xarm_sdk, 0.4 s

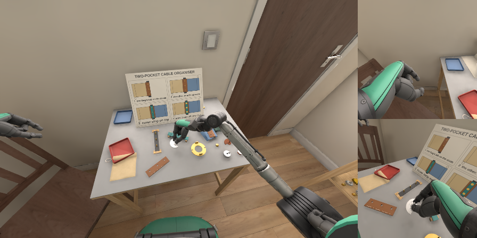R 459 -14 80, -22 40 -89, 82 57 5, 0, tips 15 35 125, 17 51 126, 6 43 69, -10 41 61, -21 40 55. L 439 486 200, 25 -37 -89, -86 -50 -3, 11, tips 15 -28 125, 15 -65 126, 7 -44 74, -10 -40 66, -21 -39 59. Base. Camera 137 -5 543, 70 -5 -71, -6 -100 1
right.set_servo_cartesian([459.2, -13.9, 79.8, 176.9, -26.9, 126.2])
right.set_gripper_position(0)
right.move_thumb(15.1, 35.2, 125.0)
right.move_index(16.7, 51.5, 125.6)
right.move_middle(6.4, 43.5, 68.6)
right.move_ring(-10.2, 40.8, 61.0)
right.move_little(-21.4, 40.1, 55.2)
left.set_servo_cartesian([438.6, 485.8, 199.8, -177.8, -26.8, -60.7])
left.set_gripper_position(99)
left.move_thumb(15.4, -28.1, 124.6)
left.move_index(15.4, -65.2, 126.0)
left.move_middle(6.5, -43.5, 74.3)
left.move_ring(-9.5, -40.0, 65.7)
left.move_little(-21.1, -39.0, 59.2)
base.move(0.0, 0.0, 0.0)

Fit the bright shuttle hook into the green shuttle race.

right.set_servo_cartesian([476.1, -49.2, 125.5, 178.0, -26.8, 108.2])
right.move_thumb(15.9, 41.2, 122.8)
right.move_index(17.6, 47.7, 123.9)
right.move_middle(6.4, 43.5, 69.2)
right.move_ring(-10.4, 41.0, 60.9)
right.move_little(-20.9, 40.1, 54.9)
left.set_servo_cartesian([438.4, 485.8, 199.9, -177.8, -26.8, -60.8])
left.move_thumb(15.4, -28.2, 124.6)
left.move_index(15.4, -64.7, 126.0)
left.move_middle(6.5, -43.6, 73.7)
left.move_ring(-9.6, -39.9, 65.6)
left.move_little(-20.9, -39.0, 59.3)
base.move(0.0, 0.1, 0.0)
